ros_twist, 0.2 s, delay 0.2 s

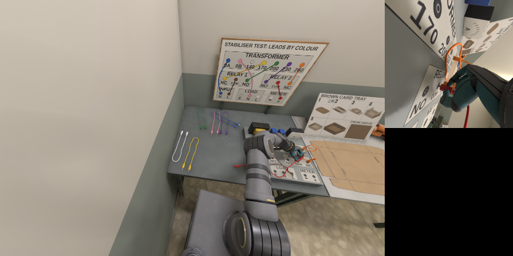R 506 -348 64, -54 -62 -57, 75 -66 0, 3, tips 14 28 91, 15 48 92, 6 38 52. Base. Camera 14 178 765, 62 17 -77, 26 -97 0

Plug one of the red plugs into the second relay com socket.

twist: {linear: {x: 0.004, y: 0.001, z: -0.011}, angular: {x: 0.00, y: 0.00, z: 0.00}}
gripper: {position: 0.000}
thumb: {thumb_x: 0.003, thumb_y: 0.016, thumb_z: -0.020}
index: {index_x: 0.005, index_y: -0.014, index_z: -0.020}
middle: {middle_x: 0.000, middle_y: -0.003, middle_z: 0.005}
cmd_vel: {linear: {x: 0.000, y: 0.000}, angular: {z: 0.00}}
